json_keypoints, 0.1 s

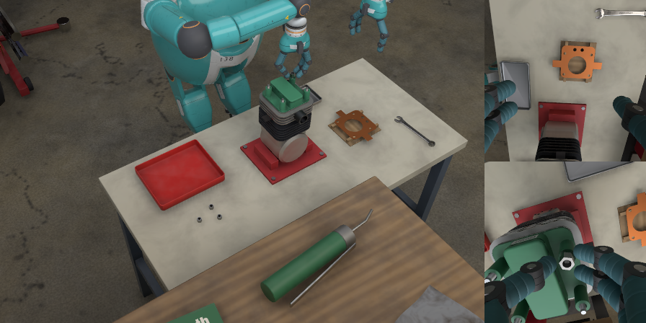R 418 18 300, 1 0 -100, 24 97 0, 16, tips 0 -17 145, 12 16 147, -12 16 147. L 455 279 339, 0 -1 -100, 100 -1 0, 95, tips 0 56 145, 12 -56 147, -12 -56 147. Base. Camera 1422 -826 1374, -55 36 -75, 56 83 -1
{"right": {"points": [417.4, 18.2, 420.3, 413.7, 0.7, 300.3, 422.4, 35.8, 300.3], "thumb": [0.0, -17.2, 145.1], "index": [11.5, 16.2, 146.6], "middle": [-11.5, 16.1, 146.6]}, "left": {"points": [454.0, 279.4, 458.5, 512.1, 278.3, 338.8, 397.1, 279.0, 338.3], "thumb": [0.0, 56.3, 145.2], "index": [11.5, -55.8, 146.6], "middle": [-11.5, -55.7, 146.6]}, "base": [0.0, 0.0, 0.000]}

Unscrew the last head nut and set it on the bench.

{"right": {"points": [416.3, 18.0, 420.3, 404.2, 5.4, 300.2, 429.1, 32.2, 300.4], "thumb": [0.0, -17.3, 145.1], "index": [11.5, 16.5, 146.8], "middle": [-11.5, 15.9, 146.6]}, "left": {"points": [454.1, 279.3, 458.6, 511.9, 278.3, 338.9, 397.3, 278.9, 338.3], "thumb": [0.0, 57.1, 145.4], "index": [11.5, -55.3, 146.3], "middle": [-11.5, -55.3, 146.3]}, "base": [-0.1, 0.0, 0.000]}
